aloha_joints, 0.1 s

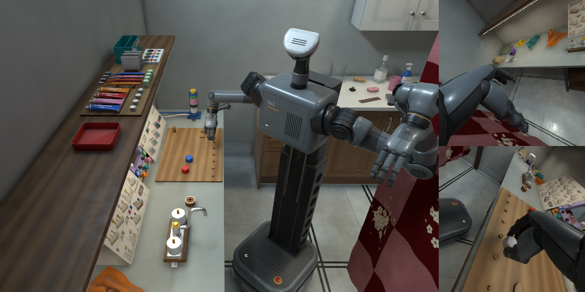R joints -58 11 52 114 89 -84 -88, 28 -514 71, 0 0 -100, 87 49 0, 23, tips 17 27 123, 25 67 124, 6 66 124, -13 42 57. L joints -24 67 89 135 107 -114 23, 266 441 545, 0 0 -100, -100 0 0, 96, tips 17 13 122, 29 -106 123, 6 -107 125, -18 -107 121. Torso joints 775. Base. Camera 1124 593 1158, -58 -56 -60, -69 72 0
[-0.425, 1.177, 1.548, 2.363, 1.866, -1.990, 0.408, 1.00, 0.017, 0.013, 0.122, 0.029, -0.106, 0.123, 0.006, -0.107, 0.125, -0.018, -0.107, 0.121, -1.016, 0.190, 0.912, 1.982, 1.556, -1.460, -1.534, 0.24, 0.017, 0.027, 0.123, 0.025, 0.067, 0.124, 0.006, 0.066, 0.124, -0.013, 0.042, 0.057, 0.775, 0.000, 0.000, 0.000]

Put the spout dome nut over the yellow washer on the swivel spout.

[-0.425, 1.176, 1.548, 2.363, 1.866, -1.990, 0.407, 1.00, 0.017, 0.013, 0.122, 0.029, -0.106, 0.123, 0.006, -0.107, 0.125, -0.018, -0.107, 0.121, -0.999, 0.200, 0.865, 2.111, 1.519, -1.452, -1.430, 0.09, 0.019, 0.051, 0.115, 0.024, 0.054, 0.121, 0.006, 0.055, 0.120, -0.013, 0.041, 0.058, 0.775, 0.000, 0.000, 0.000]
